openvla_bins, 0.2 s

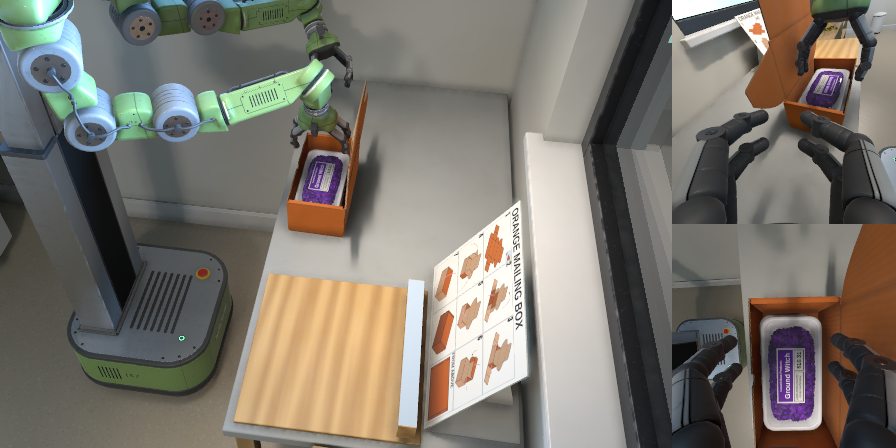R -38 -210 1744, 5 41 91, 99 13 -11, 105, tips 19 -60 146, 18 61 146, -18 62 146, -18 -60 147. L 4 -378 1853, 35 91 -23, -94 35 -4, 34, tips 19 25 146, 18 -25 147, -18 -25 147, -18 25 146. Base. Camera 2104, 1 -66 -75

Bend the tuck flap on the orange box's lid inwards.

118 138 101 145 134 130 181 128 130 128 128 121 128 128 120 128 128 134 128 128 128 128 128 128 128 69 128 128 128 128 128 128 128 128 128 128 128 128 128 128 128
